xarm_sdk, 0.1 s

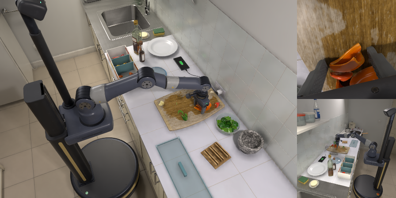R 709 -186 34, 1 -1 -100, -9 100 -1, 70. Base. Camera 118 -925 1226, 21 60 -77, 93 -37 -4
arm.set_servo_cartesian([708.8, -185.8, 33.9, -179.6, 0.3, -174.6])
arm.set_gripper_position(539)
base.move(0.0, 0.0, 0.0)

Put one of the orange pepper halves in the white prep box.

arm.set_servo_cartesian([708.6, -184.9, 34.1, -179.6, 0.3, -174.6])
arm.set_gripper_position(508)
